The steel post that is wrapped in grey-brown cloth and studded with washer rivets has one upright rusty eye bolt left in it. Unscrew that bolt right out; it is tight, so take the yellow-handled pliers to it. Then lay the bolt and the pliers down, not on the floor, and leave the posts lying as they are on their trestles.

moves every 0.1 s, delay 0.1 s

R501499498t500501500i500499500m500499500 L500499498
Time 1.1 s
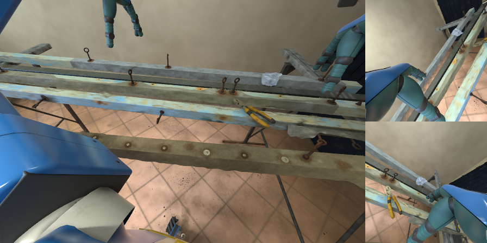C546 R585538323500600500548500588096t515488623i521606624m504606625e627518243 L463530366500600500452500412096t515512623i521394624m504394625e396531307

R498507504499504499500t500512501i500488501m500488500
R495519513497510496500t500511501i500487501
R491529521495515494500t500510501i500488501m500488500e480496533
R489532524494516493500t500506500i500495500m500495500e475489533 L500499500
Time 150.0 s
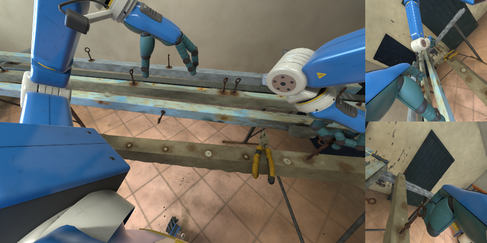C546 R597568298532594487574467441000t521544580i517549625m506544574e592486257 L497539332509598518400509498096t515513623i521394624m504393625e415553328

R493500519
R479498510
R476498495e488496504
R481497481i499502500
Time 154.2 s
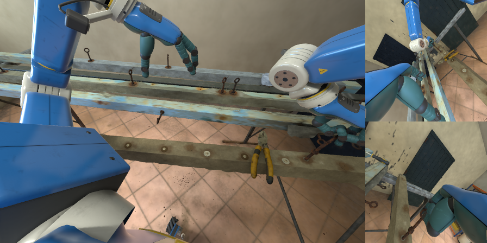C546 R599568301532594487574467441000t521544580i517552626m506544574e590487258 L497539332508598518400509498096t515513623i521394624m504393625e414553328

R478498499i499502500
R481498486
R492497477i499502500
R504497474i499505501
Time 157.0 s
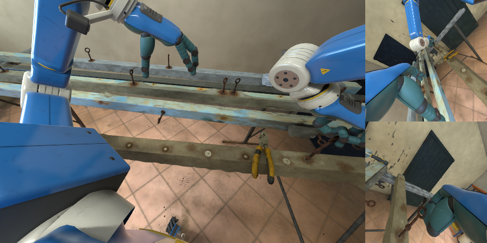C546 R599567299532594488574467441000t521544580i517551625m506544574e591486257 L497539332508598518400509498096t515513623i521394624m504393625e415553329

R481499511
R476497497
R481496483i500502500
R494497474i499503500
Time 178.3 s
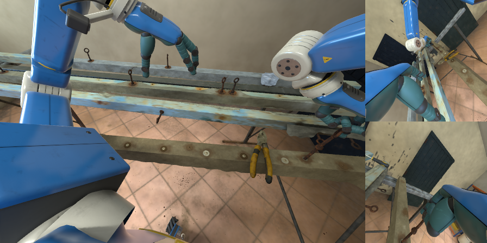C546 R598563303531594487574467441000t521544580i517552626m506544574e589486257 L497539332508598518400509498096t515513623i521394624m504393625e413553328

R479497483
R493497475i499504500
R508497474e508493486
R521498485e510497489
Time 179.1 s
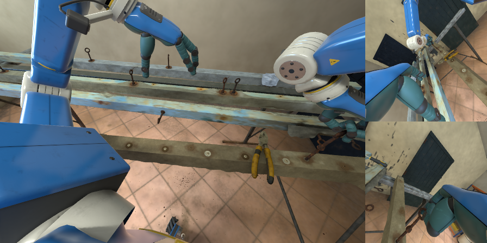C546 R599562300532594487574467441000t521544580i517552626m506544574e592485255 L497539332508598518400509498096t515513623i521394624m504393625e414553329

R479498508i499503500
R481497499
Ri499502500
Ri499502500
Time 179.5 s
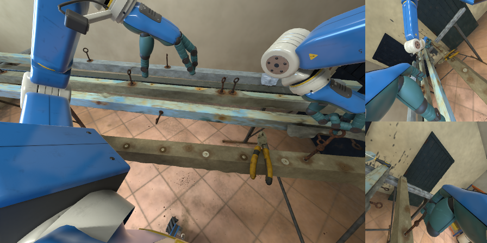C546 R594563304532594487574467441000t521544580i516552626m506544574e587486258 L496539332508598517400509498096t515513623i521394624m504393625e413553327

hold
Ri499503500
hold
R501499498i499505501
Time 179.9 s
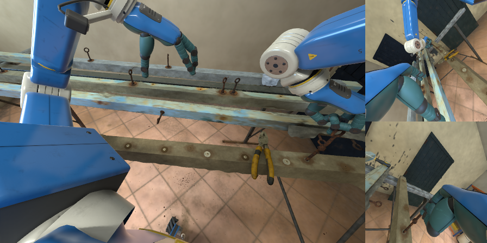C546 R594562304532594487574467441000t521544580i517549625m506544574e588486258 L497539332508598518400509498096t515513623i521394624m504393625e414553328

Ri499506501
hold
Ri499506501
Ri499506501
Ri499507501
hold
R500499497
R498499491
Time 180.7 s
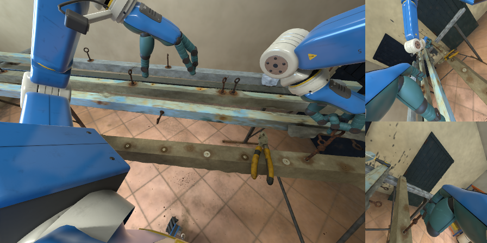C546 R594562304532594487574467441000t521544580i517549625m506544574e587486258 L497539332508598518400509498096t515513623i521394624m504393625e414553328

R495499483
R500499478i498507501
R509498477i498509502
R519498486i498510502
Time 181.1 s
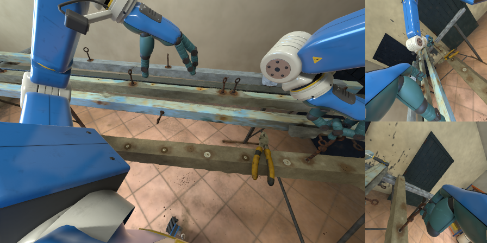C546 R593562299532594487574467442000t521544580i517546624m506544574e589484255 L497539332509598517400509498096t515513623i521394624m504393625e414553327

R525499498i498511502
R520500512
R509500520e493506513
R492499519
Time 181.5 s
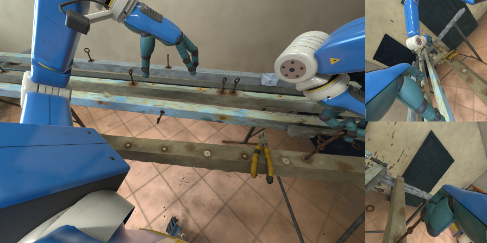C546 R599562300532594487574467441000t521544580i516554626m506544574e592485255 L497539332508598518400509498096t515513623i521394624m504393625e414553329

R480498511i499504500
R476497496i500497499
R483497484i501495499
R496498478
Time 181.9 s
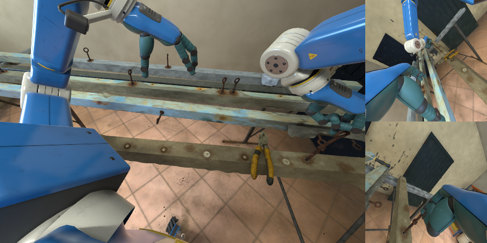C546 R593562303532594487574467441000t521544580i517550625m506544574e588486258 L497539332508598518400509498096t515513623i521394624m504393625e414553327

R510499478i500499500
R521499486
R525499497
R520499510i499504501
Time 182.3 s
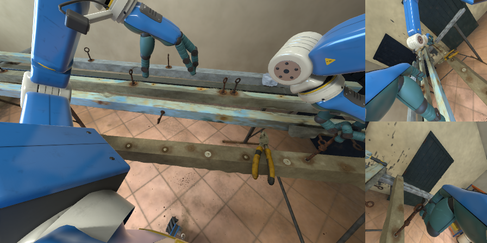C546 R596562297532594487574467441000t521544580i518545624m506544574e591484254 L497539332509598518400509498096t515513623i521394624m504393625e415553328

R510500518i499504501
R496500519t501500500
R484500514t501500500i499504501e485503514
R479499501i500502501e486498507
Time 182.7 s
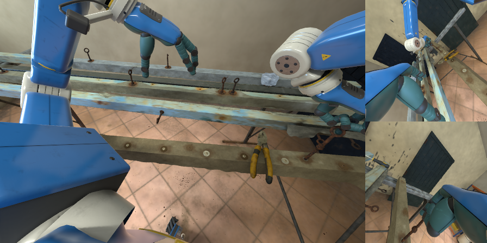C546 R598562303532594487574467441000t521544580i517547624m506544574e590486257 L497539332508598518400509498096t515513623i521394624m504393625e414553328

R482498487i500502501
R492497477
R504497475i499501500
R517498482i499503501
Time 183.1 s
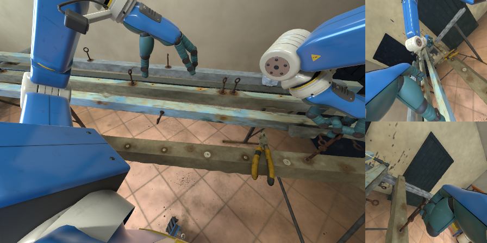C546 R592562300532594487574467441000t521544580i518546624m506544574e588484256 L497539332508598517400509498096t515513623i521394624m504393625e414553327

R525499493i499503501
R522500507
R514500517i499503501
R504500516
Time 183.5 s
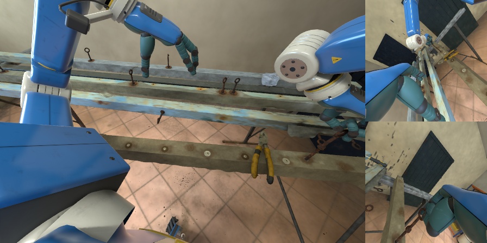C546 R599562299532594487574467441000t521544580i517549625m506544574e592484254 L497539332508598518400509498096t515513623i521394624m504393625e414553329

R499499509
hold
Ri500497499
hold
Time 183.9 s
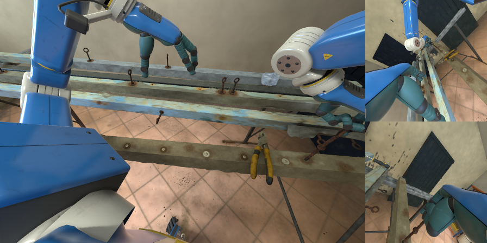C546 R599562302532594487574467441000t521544580i517552626m506544574e590486256 L496539332508598518400509498096t515513623i521394624m504393625e413553327

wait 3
Ri500497499
hold
Ri501496499
hold
Ri501495498
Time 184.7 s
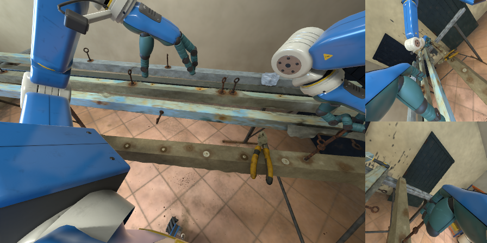C546 R599562302532594487574467441000t521544580i517551625m506544574e590486256 L496539332508598518400509498096t515513623i521394624m504393625e413553328

Ri501494498
Ri500494498
Ri500496499
Ri500495498
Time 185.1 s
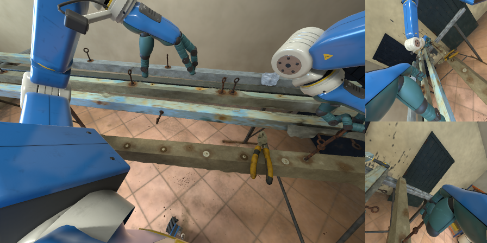C546 R599562302532594487574467441000t521544580i517549625m506544574e590486256 L496539332508598518400509498096t515513623i521394624m504393625e413553328

Ri501495498
hold
Ri500497499
Ri500501500
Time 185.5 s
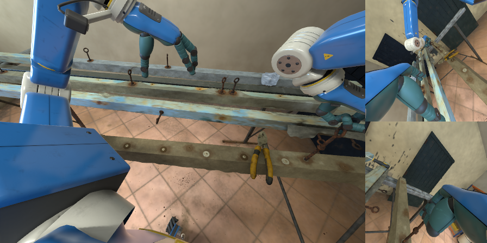C546 R599562303532594487574467441000t521544580i518544623m506544574e590486256 L496539332508598518400509498096t515513623i521394624m504393625e413553328

hold
Ri500499500
Ri499502501
Ri499500500
Ri499501500
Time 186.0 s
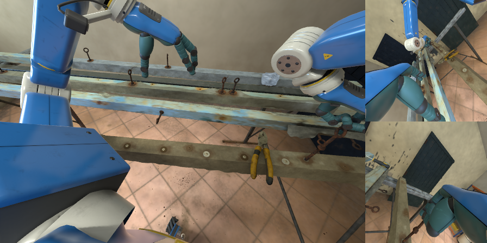C546 R599562303532594487574467441000t521544580i518545623m506544574e590486256 L496539332508598518400509498096t515513623i521394624m504393625e413553328

Ri499501500
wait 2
R499498497
Ri499502501
hold
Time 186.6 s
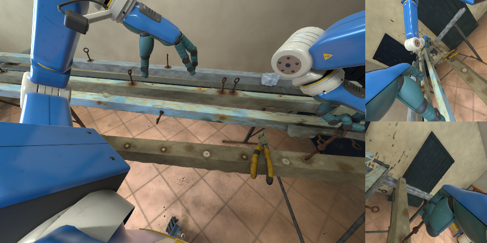C546 R599562302532594487574467441000t521544580i518546624m506544574e590486256 L496539332508598518400509498096t515513623i521394624m504393625e413553328

Ri499503501
R501497496i499502501
R503494494
R504487493
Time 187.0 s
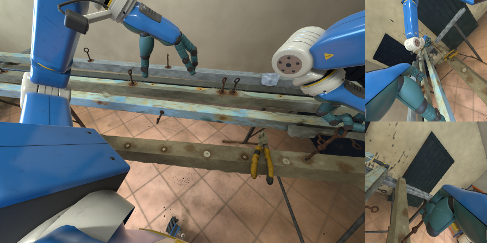C546 R599561302532594487574467441000t521544580i517549625m506544574e591486256 L497539332508598518400509498096t515513623i521394624m504393625e414553328

R504478494
R503472496i500501500e494488488
R501469497e487484489
R500472498i500501500e484485491
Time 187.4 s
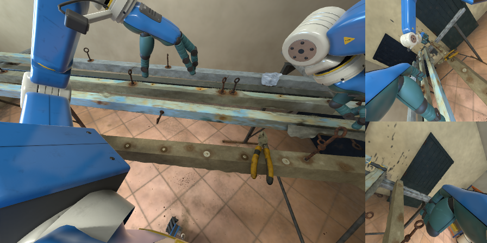C546 R600554301532594487574467441000t521544580i517547624m506544574e591482251 L497539332508598518400509498096t515513623i521394624m504393625e414553328

R499483499e490492495
R500494499i500502501
Ri500502501
hold
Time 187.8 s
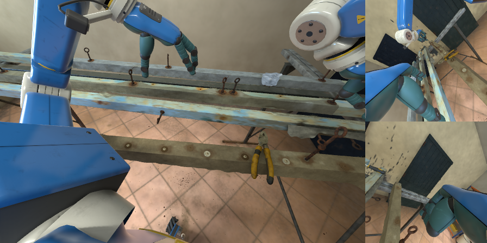C546 R600547301532594487574467441000t521544580i518546624m506544574e587478249 L497539332508598518400509498096t515513623i521394624m504393625e414553328

hold
hold
hold
hold
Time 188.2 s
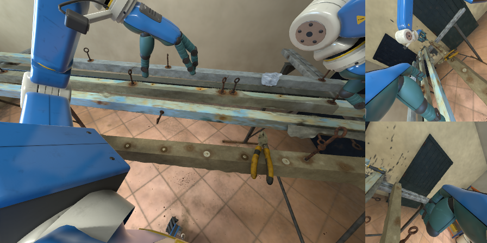C546 R600547301532594487574467441000t521544580i518548624m506544574e587478249 L497539332508598518400509498096t515513623i521394624m504393625e414553328

hold
hold
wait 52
R500510497
R500521496
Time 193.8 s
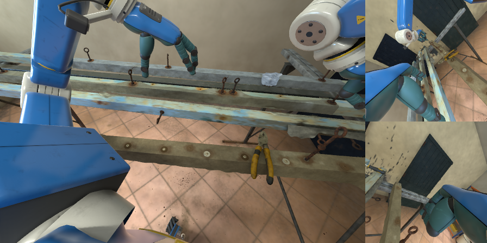C546 R600547301532594487574467441000t521544580i518548624m506544574e587478249 L497539332508598518400509498096t515513623i521394624m504393625e414553328

R501527497
R501525498
R501520498
R500515499
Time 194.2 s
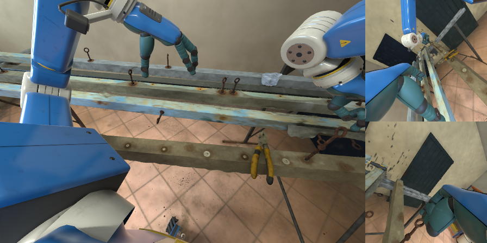C546 R600557300532594487574467441000t521544580i518548624m506544574e588481252 L497539332508598518400509498096t515513623i521394624m504393625e414553328

R497509504
R493504509
R489501509
R486499506e488501509
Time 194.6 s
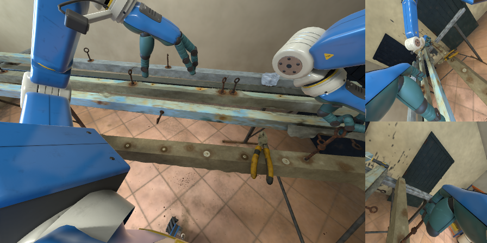C546 R599561302532594487574467441000t521544580i518548625m506544574e587484256 L497539332508598518400509498096t515513623i521394624m504393625e414553328

R484499499
R485498492i500498499
R489498485
R495497481i499500500
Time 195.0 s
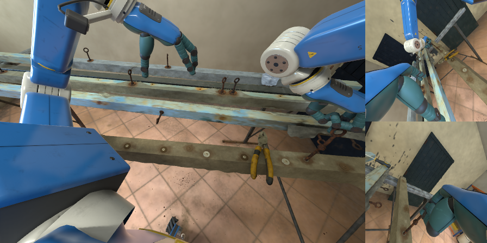C546 R594562304532594487574467441000t521544580i518548625m506544574e583483257 L497539332508598518400509498096t515513623i521394624m504393625e413553327

R504498480i499500500
R511499483i499501501
R517499489i499503501
R520499497i499505502
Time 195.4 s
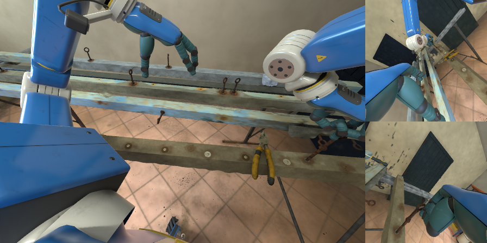C546 R593561297532594487574467441000t521544580i518543623m506544574e586481254 L497539332509598518400509498096t515513623i521394624m504393625e415553328

R518499504
R514499511i499504501
R506499515i499503501
R499499515
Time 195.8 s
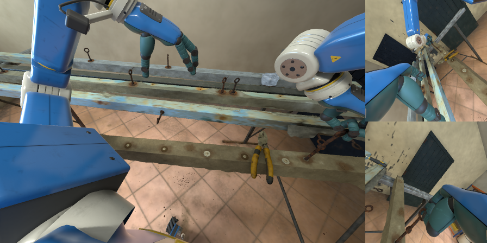C546 R598561298532594487574467441000t521544580i517548625m506544574e589482254 L497539332508598518400509498096t515513623i521394624m504393625e414553328

R496499509
R498498502
R501494496i500498499
R504489494
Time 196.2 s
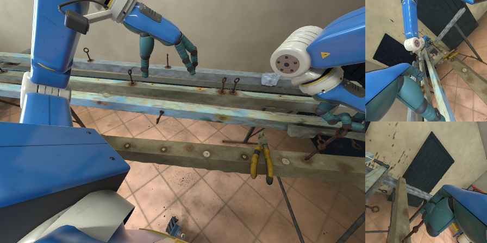C546 R598561303532594487574467441000t521544580i517552626m506544574e587484256 L497539332508598518400509498096t515513623i521394624m504393625e413553328

R504481494e499492490
R504474496i500497499e497490489
R502469497i500498500
R501470498i500499500
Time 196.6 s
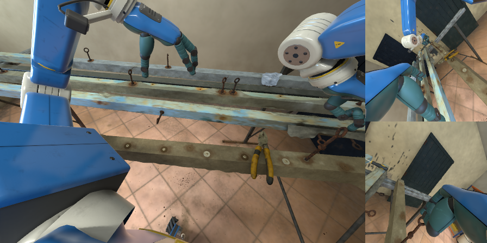C546 R600556302532594487574467441000t521544580i517549625m506544574e587481252 L497539332508598518400509498096t515513623i521394624m504393625e414553328

R500480498i500499500
Ri500499500
Ri500499500
hold
